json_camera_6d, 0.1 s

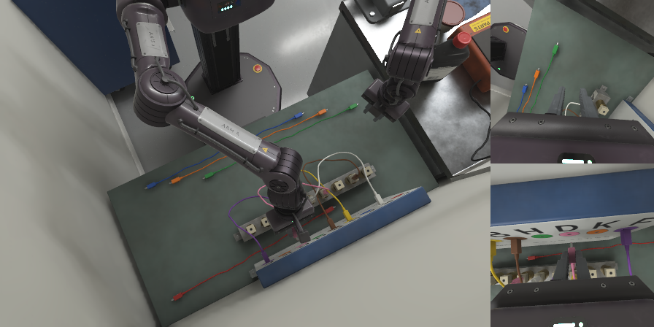R 129 180 945, 19 57 80, -90 43 -9, 12. L 369 -145 1019, 0 21 98, 72 67 -15, 26. Base. Camera 1143, 0 -22 -98
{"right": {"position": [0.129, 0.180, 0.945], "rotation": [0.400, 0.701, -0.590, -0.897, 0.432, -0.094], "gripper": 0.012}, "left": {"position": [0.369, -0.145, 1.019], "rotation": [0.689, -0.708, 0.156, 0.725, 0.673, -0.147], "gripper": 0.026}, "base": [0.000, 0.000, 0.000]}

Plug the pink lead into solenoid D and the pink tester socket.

{"right": {"position": [0.133, 0.184, 0.943], "rotation": [0.399, 0.702, -0.590, -0.897, 0.432, -0.093], "gripper": 0.000}, "left": {"position": [0.369, -0.145, 1.019], "rotation": [0.689, -0.708, 0.156, 0.725, 0.673, -0.147], "gripper": 0.026}, "base": [0.000, 0.000, 0.000]}
